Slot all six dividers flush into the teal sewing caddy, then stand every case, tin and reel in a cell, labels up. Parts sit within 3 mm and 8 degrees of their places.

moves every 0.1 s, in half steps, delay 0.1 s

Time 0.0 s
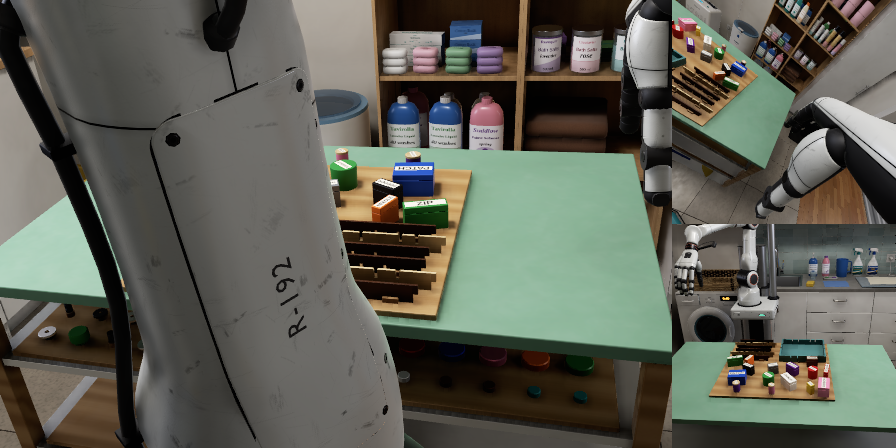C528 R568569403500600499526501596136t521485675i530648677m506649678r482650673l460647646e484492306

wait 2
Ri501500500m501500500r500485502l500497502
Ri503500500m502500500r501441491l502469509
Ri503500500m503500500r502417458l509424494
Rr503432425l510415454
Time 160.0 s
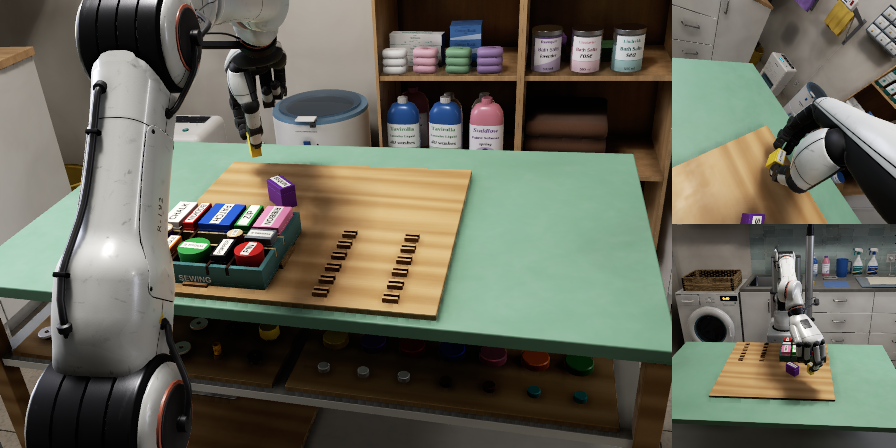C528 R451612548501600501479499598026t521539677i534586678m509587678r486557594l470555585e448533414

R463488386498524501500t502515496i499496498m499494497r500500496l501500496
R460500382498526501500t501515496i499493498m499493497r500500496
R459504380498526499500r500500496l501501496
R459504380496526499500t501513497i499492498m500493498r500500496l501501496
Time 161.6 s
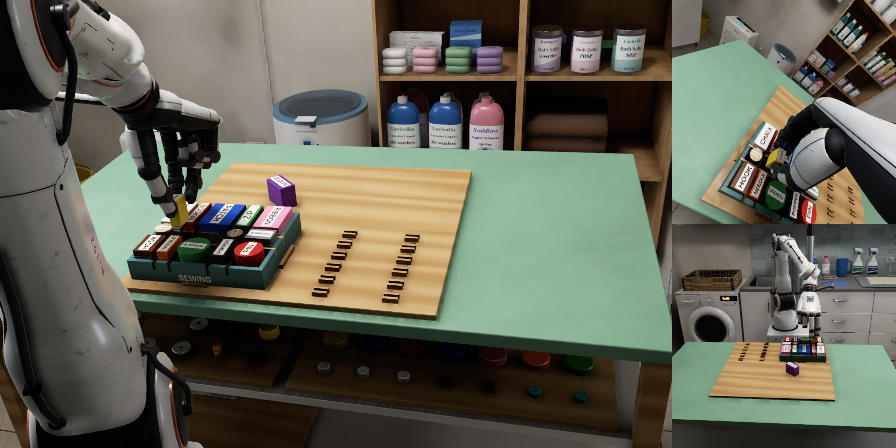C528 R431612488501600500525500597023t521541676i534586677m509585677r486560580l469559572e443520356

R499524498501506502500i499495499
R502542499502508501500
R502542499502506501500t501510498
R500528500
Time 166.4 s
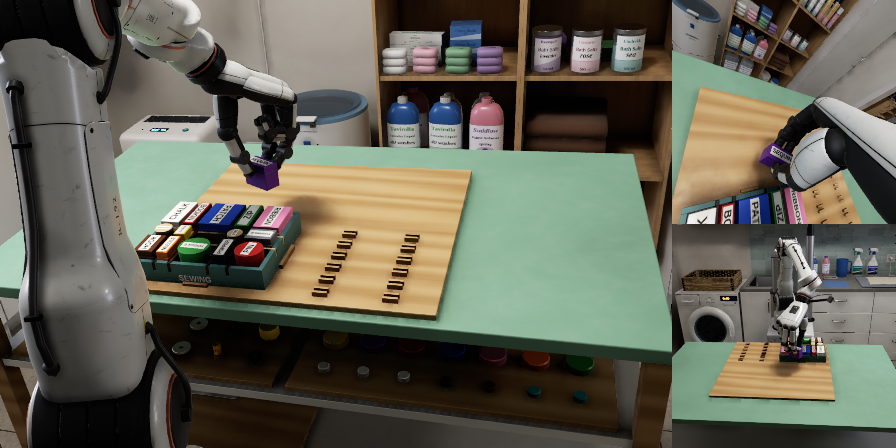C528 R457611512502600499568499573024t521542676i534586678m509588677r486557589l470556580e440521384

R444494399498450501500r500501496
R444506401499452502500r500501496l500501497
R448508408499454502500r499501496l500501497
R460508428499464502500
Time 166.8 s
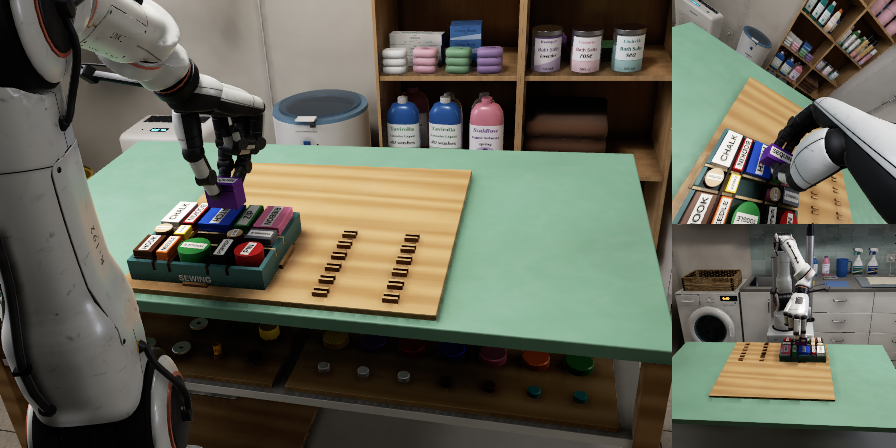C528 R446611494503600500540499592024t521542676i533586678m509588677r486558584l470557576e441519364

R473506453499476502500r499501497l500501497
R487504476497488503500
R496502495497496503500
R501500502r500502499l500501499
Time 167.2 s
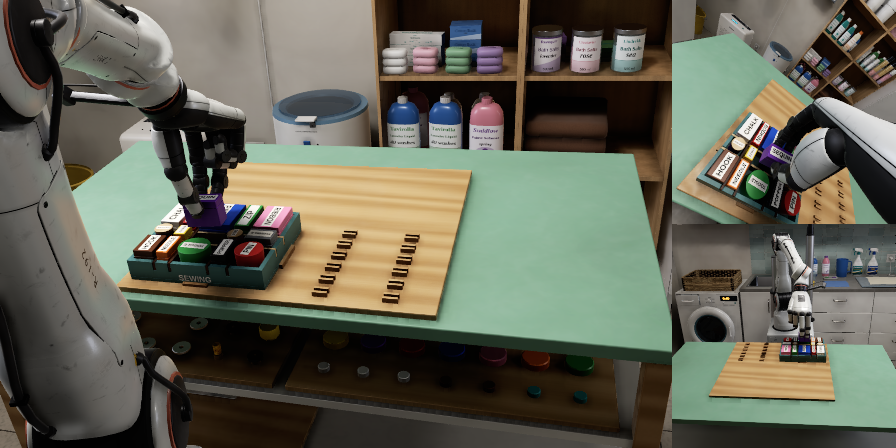C528 R441612485502600500525499597024t521542676i533586678m509588677r486558581l469558573e442520352

hold
R501502498501502502500
R501522498504506507500i499491497r500502499
R504540499506508513500
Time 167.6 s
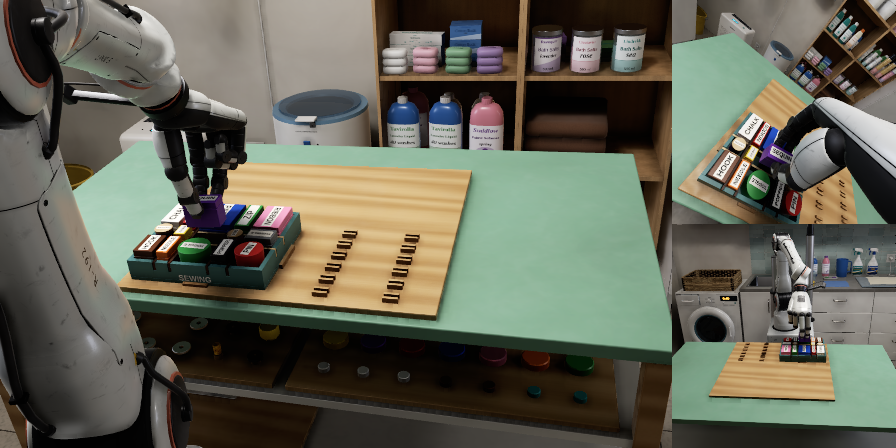C528 R441613485501600501526499596024t521542676i533586678m509588677r486560580l469559572e442520352

R504536499505506509500
R502522499
R499514498
R499510498
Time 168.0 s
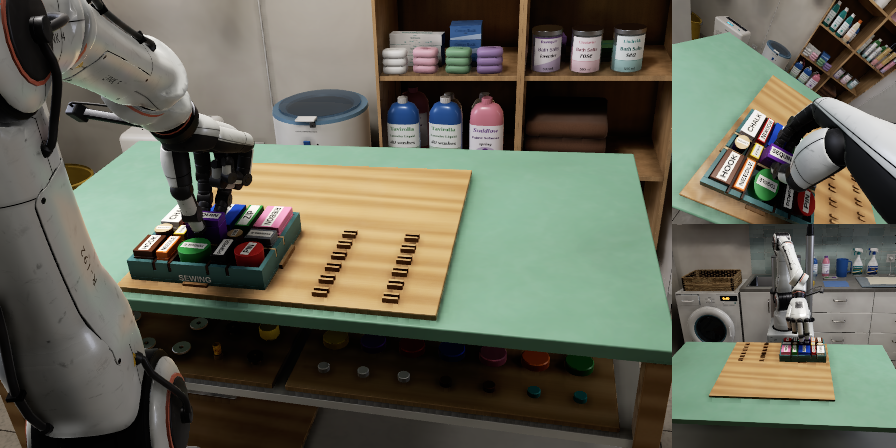C528 R441620485495600503530499595024t521542676i534586678m509588677r486561579l469559572e441520353

R500506500
hold
R501500498
R501500498
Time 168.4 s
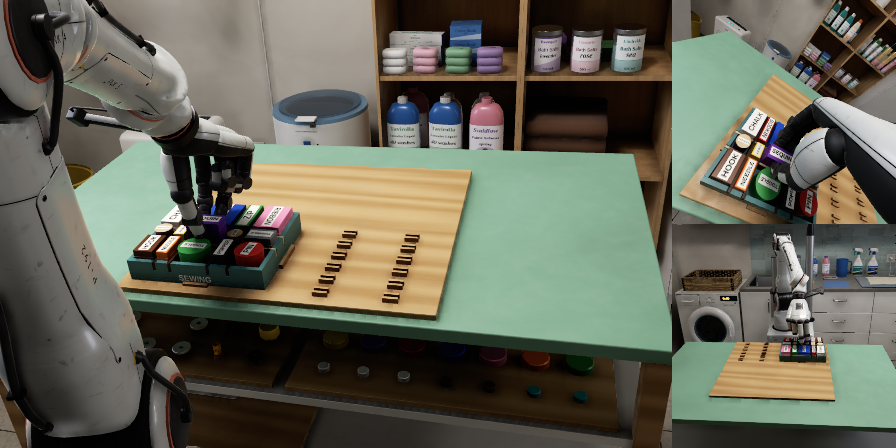C528 R441621485496600503530499595024t521542676i534586678m509588677r486561579l469559572e441520354

hold
Rt502511498i499493498m500496499
Rt501504499i500498499m500499499
Rt500499500i500501500m500501500
Rt500499500i500501500m500501500
R502498499t500498500i500502500m500502500
R502492499t500497500i500502500m500502500
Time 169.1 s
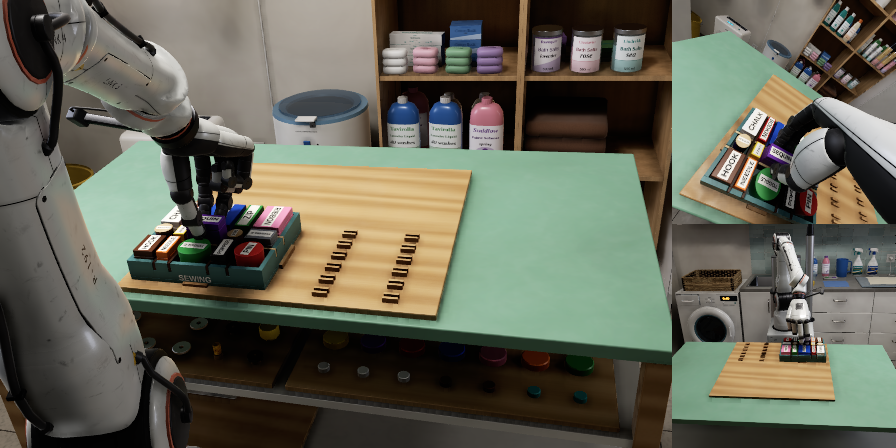C528 R441621485496600503530499595028t521540676i534588678m509590677r486561579l469559572e441520353

R504486499t500494500i500507500m500505500r500499502l500499502
R516474498t500491500i499513500m500510500r500500505
R534462497499500498500t501494500r500497508l501497507
R561444496497500497500r500498504l501499504
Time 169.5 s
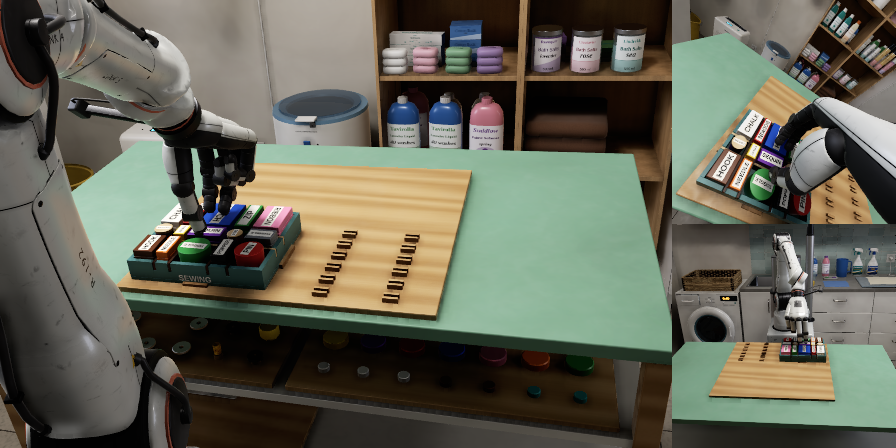C528 R445616485496600503530498595047t521532676i533600678m509599677r486560584l469558575e441520351

R581434493496500495500i500501500m500502501r500496506l501498507
R593434491496500495500r500497505l501499506
R589448490496500493500
R569474494496500495500t500501500r500500503
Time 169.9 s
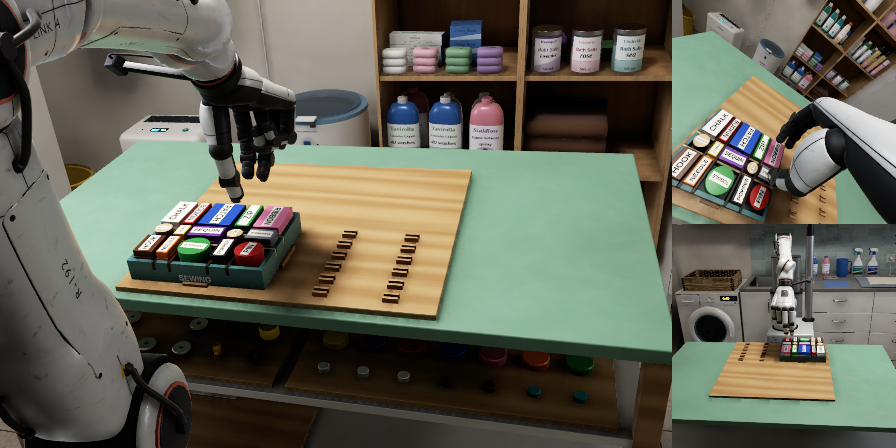C528 R463602483499600501530500596049t521531676i533601678m509601678r486556591l470556583e437521350

R545498496497500497500r500501502l500500501
R522506498
hold
R502500499
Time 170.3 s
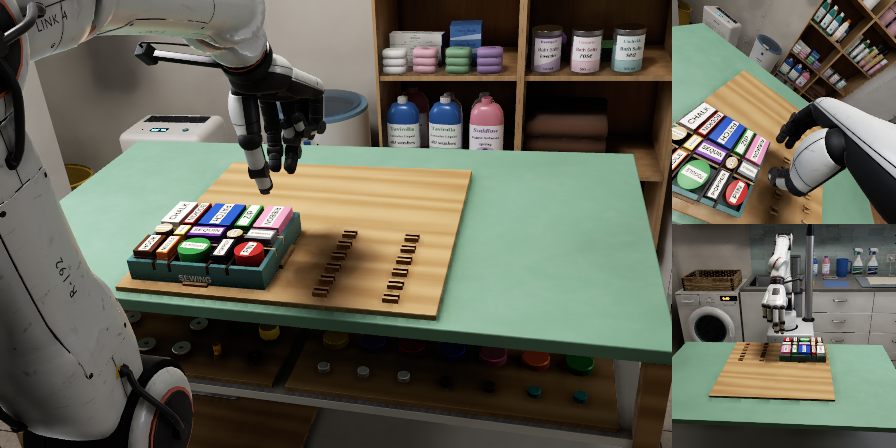C528 R469602483500600499529501596048t522532676i533601678m509601678r486557593l469556584e437520351

hold
hold
hold
hold
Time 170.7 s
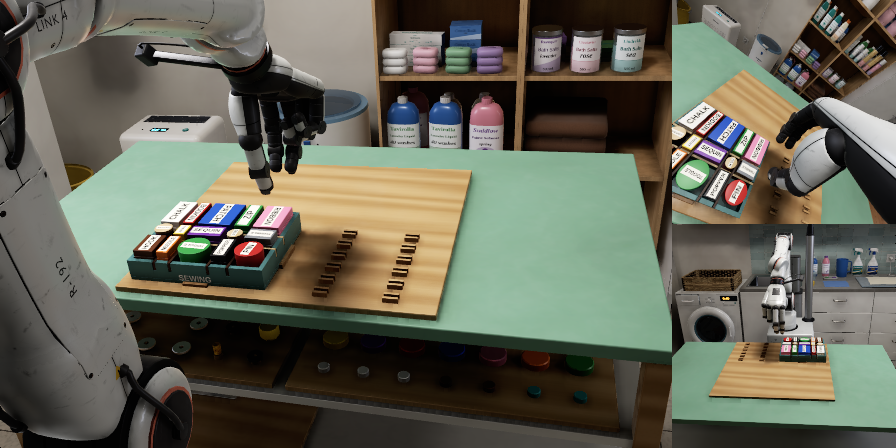C528 R470602483501600499530500596048t522532676i533601678m509601678r486557593l469556584e437520352

hold
hold
hold
hold
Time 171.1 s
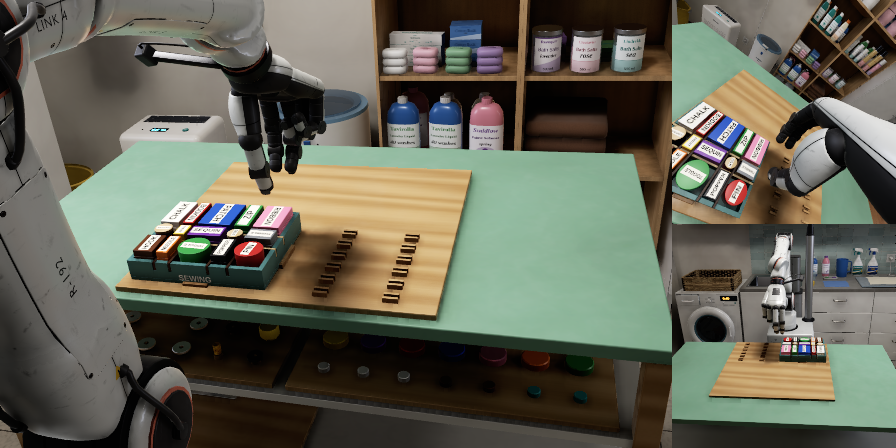C528 R470602483501600499530500596048t522532676i533601678m509601678r486557593l469556584e437520352

done
